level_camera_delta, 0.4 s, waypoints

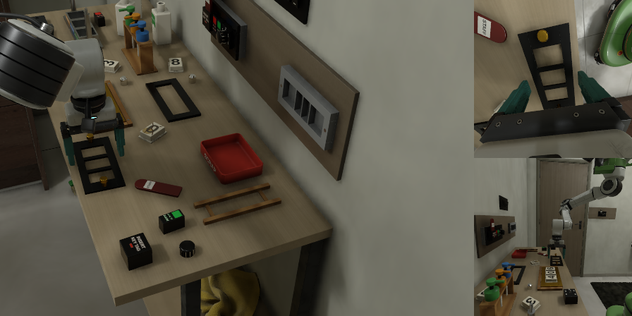R -268 739 937, 0 100 0, -93 0 -37, 94. Base. Camera 1590, 3 62 79, 100 -5 0

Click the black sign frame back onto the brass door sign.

R500516500500501500500 B500500500
